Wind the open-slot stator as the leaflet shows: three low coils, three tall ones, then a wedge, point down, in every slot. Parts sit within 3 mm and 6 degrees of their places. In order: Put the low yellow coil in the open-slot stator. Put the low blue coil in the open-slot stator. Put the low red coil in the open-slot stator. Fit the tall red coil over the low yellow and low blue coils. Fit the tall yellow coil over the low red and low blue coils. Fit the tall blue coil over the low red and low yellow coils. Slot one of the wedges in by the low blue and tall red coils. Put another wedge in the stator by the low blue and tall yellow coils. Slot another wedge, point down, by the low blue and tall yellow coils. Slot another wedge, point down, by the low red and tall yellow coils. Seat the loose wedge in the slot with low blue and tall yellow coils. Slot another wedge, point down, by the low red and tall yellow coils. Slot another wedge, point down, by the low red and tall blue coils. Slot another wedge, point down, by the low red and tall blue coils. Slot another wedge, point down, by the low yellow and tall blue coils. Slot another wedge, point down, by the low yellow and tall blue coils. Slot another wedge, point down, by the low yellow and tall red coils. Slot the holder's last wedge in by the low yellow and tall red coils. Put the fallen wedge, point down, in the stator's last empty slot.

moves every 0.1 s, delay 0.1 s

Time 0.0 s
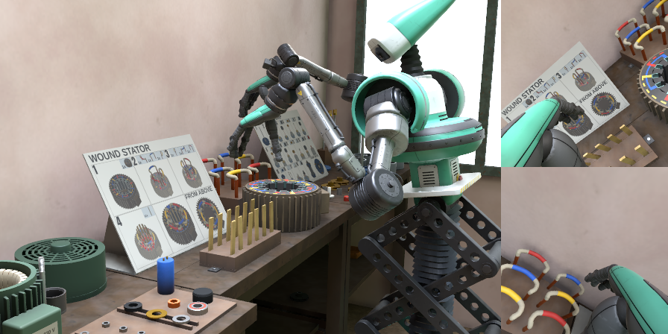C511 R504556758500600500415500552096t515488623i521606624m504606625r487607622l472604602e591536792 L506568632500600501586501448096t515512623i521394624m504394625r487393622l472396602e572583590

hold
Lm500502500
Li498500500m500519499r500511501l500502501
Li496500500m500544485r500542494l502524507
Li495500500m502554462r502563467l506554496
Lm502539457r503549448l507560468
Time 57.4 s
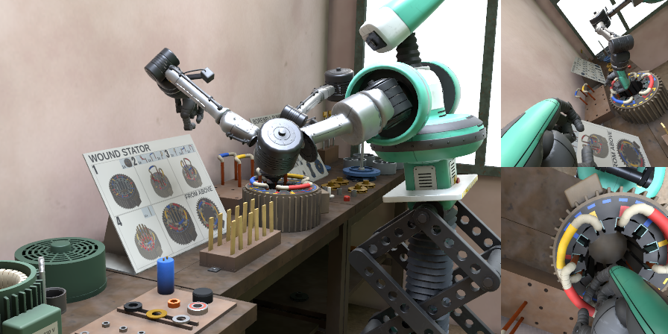C511 R509592709437537568527593474003t518534606i518559609m507544563r490542556l478542551e570530749 L466551638508596528471529409013t518473606i517433608m506457574r490460566l478461560e516554572

Rt500494501i499508499m500499506r500498503l500500503
R500500501t500497500i499507499m500499507r500499506l500499504
Rt500499500i500502500m500500506r500499504
Rm500500505l501498504
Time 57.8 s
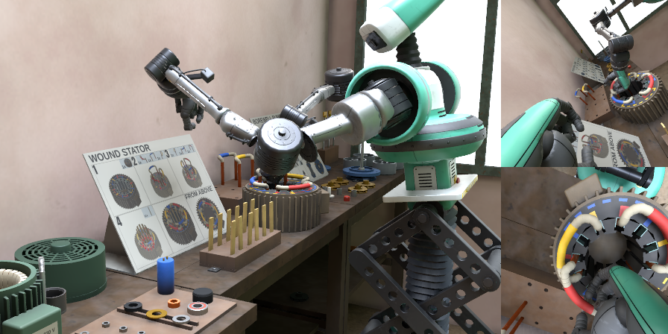C511 R509592709437537568527593474013t518528606i517567607m507543569r490540560l478541554e570530749 L466551638508596528471529409013t518473606i517433608m506457574r490460566l478461560e516554572

Rr500500502
R501500500i500499500l501499503
Rr500500502
Rr500500502
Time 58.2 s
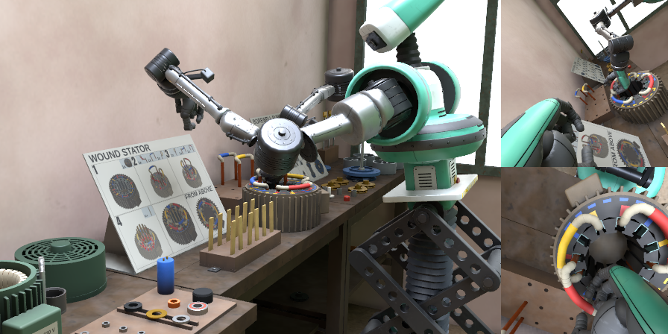C511 R509592709437538568528593474012t518527606i518567608m507543574r490540563l479539558e570530749 L466551638508596528471529409013t518473606i517433608m506457574r490460566l478461560e516554572

Rr500500502l500500501
Rr500500502
R502499498
R506496494
R510492489
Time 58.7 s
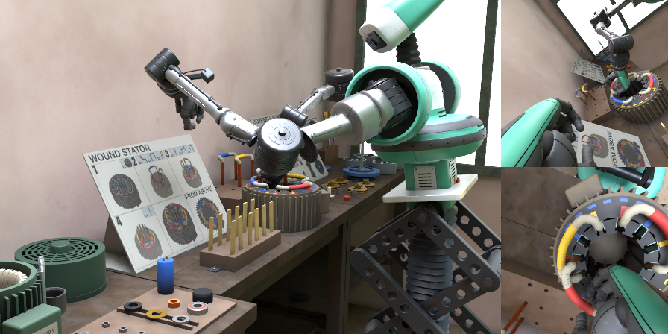C511 R509592709437538568528593474012t518527606i518566608m507543574r490540566l479539560e570530749 L466551638508596528471529409013t518473606i517433608m506457574r490460566l478461560e516554572

R514488484
R513480486500501501500
R508469492
R501465500499503501500
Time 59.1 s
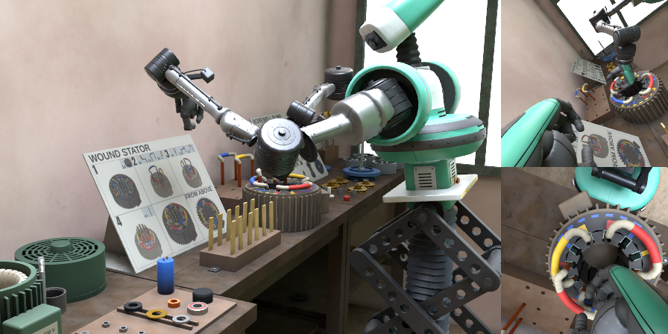C511 R514587704437537568527593474012t518527606i518566608m507543574r490540566l479539560e569528747 L466551638508596528471529409013t518473606i517433608m506457574r490460566l478461560e516554572

R498471506498506503500
R494483513495513507500
R490494519491521511500
R487501526487527514500
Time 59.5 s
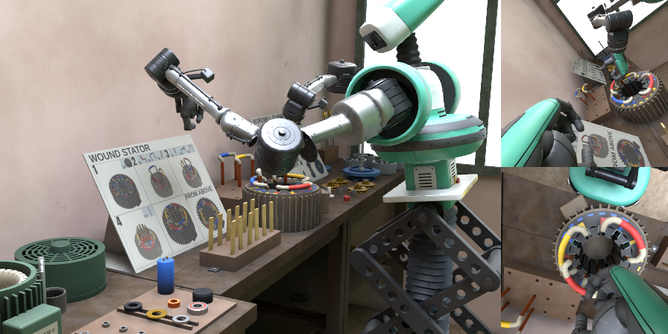C511 R514576706442537572520593468012t518527606i518566608m507543574r490540566l479539560e571524749 L466551638508596528471529409013t518473606i517433608m506457574r490460566l478461560e516554572

R485504531485531517500e513510516
R484504534484533518500e514509516
R484504533483534518500e514509515
R485503534483534517500
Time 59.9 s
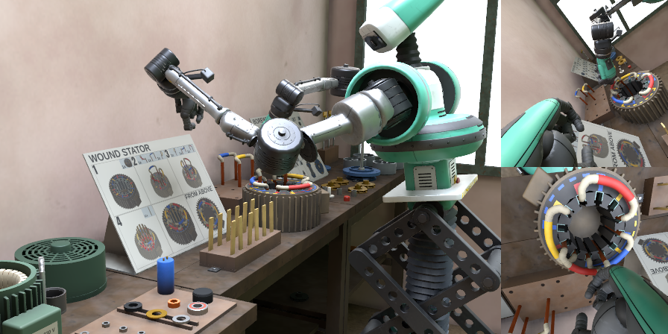C511 R509577718467543584482584449012t518527606i518566608m507543574r490540566l479539560e576528755 L466551638508596528472529409013t518473606i517433608m506457574r490460566l478461560e516554572

R485503535483534517500
R485503535482533517500
R485503536482533517500
R485502536481533516500
